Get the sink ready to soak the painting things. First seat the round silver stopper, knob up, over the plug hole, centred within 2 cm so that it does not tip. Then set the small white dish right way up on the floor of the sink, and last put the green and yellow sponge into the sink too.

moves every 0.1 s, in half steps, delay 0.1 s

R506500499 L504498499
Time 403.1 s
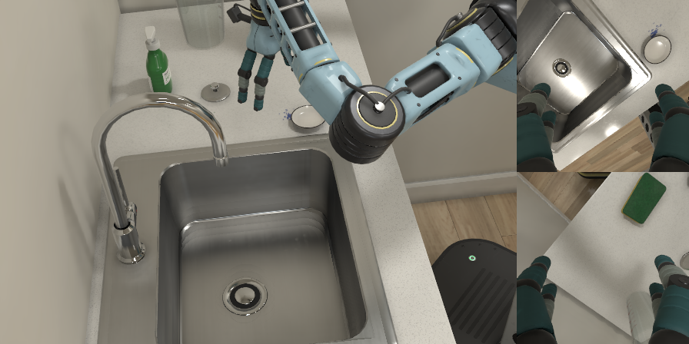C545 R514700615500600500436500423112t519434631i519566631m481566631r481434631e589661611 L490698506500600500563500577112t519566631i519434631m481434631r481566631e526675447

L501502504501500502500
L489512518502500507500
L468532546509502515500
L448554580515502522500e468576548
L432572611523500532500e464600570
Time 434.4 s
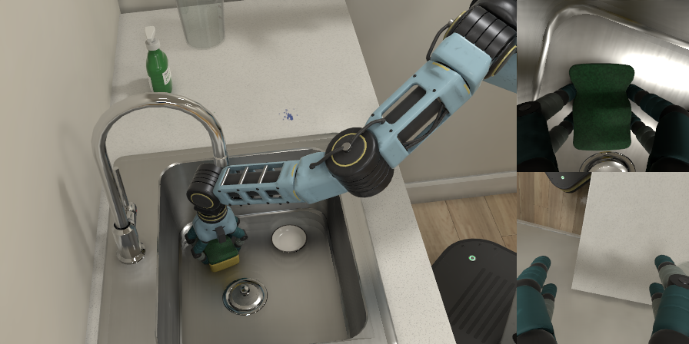C545 R521700622500600500406500465112t519434631i519566631m481566631r481434631e596662624 L455792489496599516592498540047t518530631i519467631m481466631r481532631e525707461

hold
Lt500498500i500504500m500504500r500496500
Lt500504500i500499500m500499500r500502500
Lt500510500i500493500m500493500r500508500
Lt500511500i500491500m500491500r500510500
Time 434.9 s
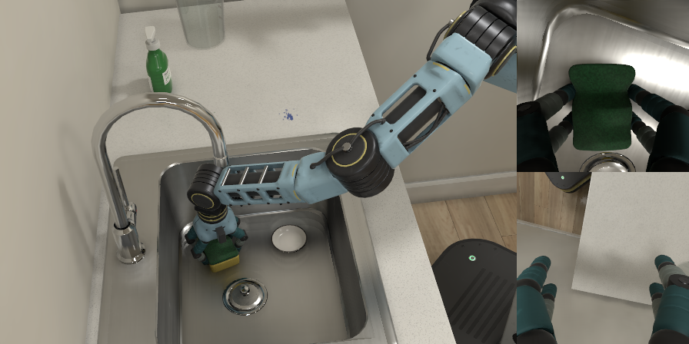C545 R521700622500600500406500465112t519434631i519566631m481566631r481434631e596662624 L454792489495599516592498540052t518534631i519465631m481465631r481534631e525707461

Lt500509500i500492500m500492500r500509500
Lt500505500m500495500r500505500
Lt500501500i500498500m500499500r500502500
L504496501
Li500501500
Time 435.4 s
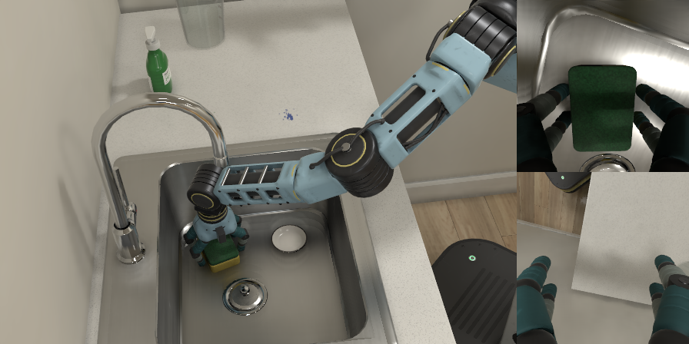C545 R521700622500600500406500465112t519434631i519566631m481566631r481434631e596662624 L454792489496599516592498540071t518544631i519456631m481456631r481544631e525707461

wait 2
L504474501t500512500i500488500m500488500r500512500
L503448503t500517500i500483500m500483500r500517500
L506414508
L511392513502500500500
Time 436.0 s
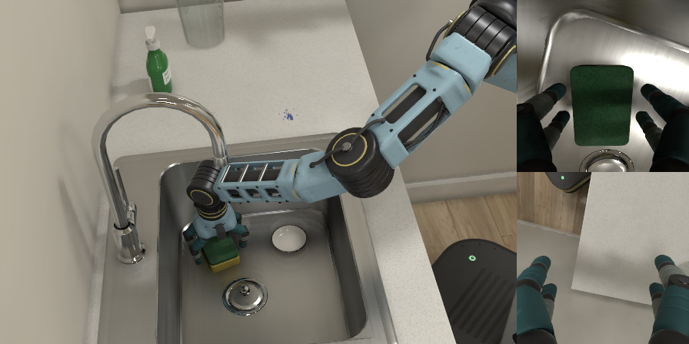C545 R521700622500600499406500465112t519434631i519566631m481566631r481434631e596662624 L454789489495599516592498540089t518554631i519448631m481448632r481552632e525705459

L517378523
L522374530i500498500
L524372537
L525372539
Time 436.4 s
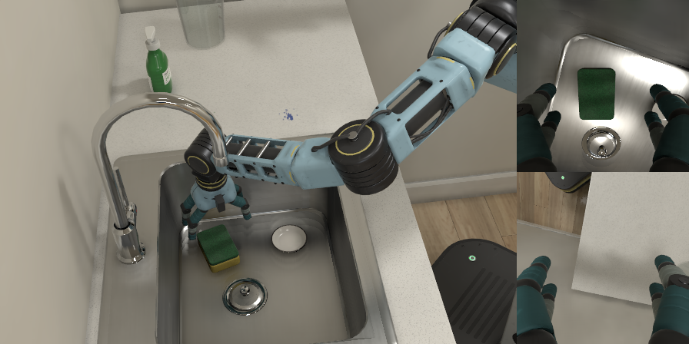C545 R521700622500600500406500465112t519434631i519566631m481566631r481434631e596662624 L456770493494599516592499540104t518560631i519440631m481440631r481560631e526694451

L527372542
L527376540
L524388537
L522402530
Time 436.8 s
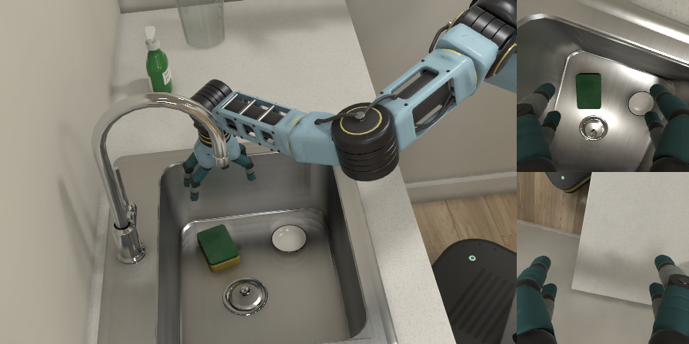C545 R521700622500600499406500465112t519434631i519566631m481566631r481434631e596662624 L460748500494598516592499540105t518560631i519439631m481440631r481560631e526683447

L517422525
L514440518
L510464511
L507482504500500500500
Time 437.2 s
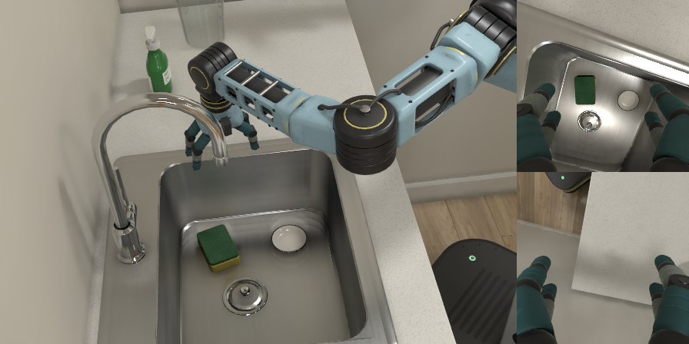C545 R521700622500600500406500465112t519434631i519566631m481566631r481434631e596662624 L463734504495598517592498540105t518560631i519439631m481440631r481560631e526680447

hold
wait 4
L504498501
hold
hold
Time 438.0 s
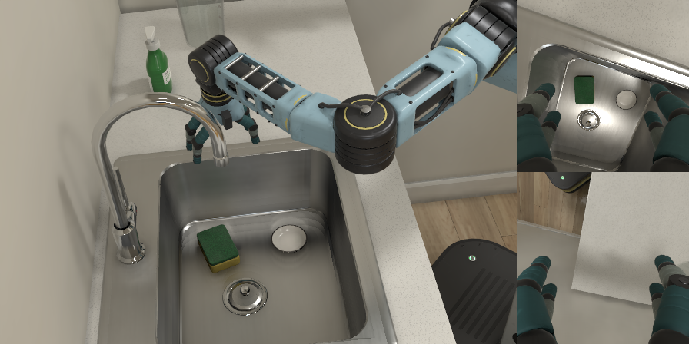C545 R521700622500600500406500465112t519434631i519566631m481566631r481434631e596662624 L463732505495598517592498540105t518560631i519439631m481440631r481560631e526680447

hold
hold
hold
hold
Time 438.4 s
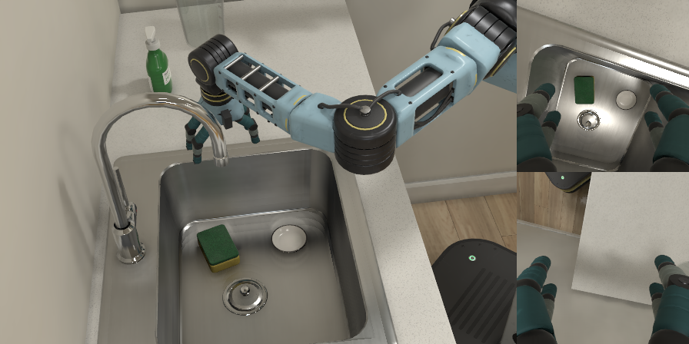C545 R521700622500600500406500465112t519434631i519566631m481566631r481434631e596662624 L463732505495598517592498540105t518560631i519439631m481440631r481560631e525680447

hold
hold
hold
hold
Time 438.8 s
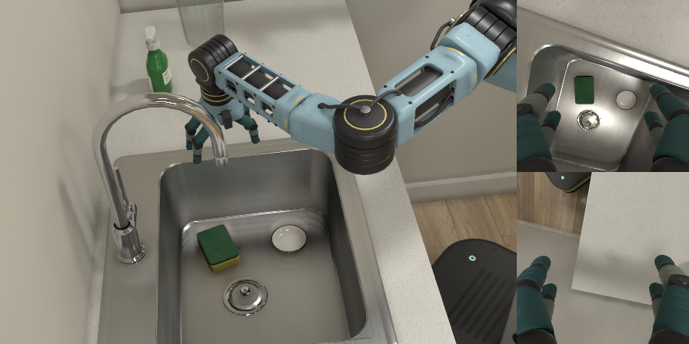C545 R521700622500600500406500465112t519434631i519566631m481566631r481434631e596662624 L463732505495598517592498540105t518560631i519439631m481440631r481560631e525680447

done
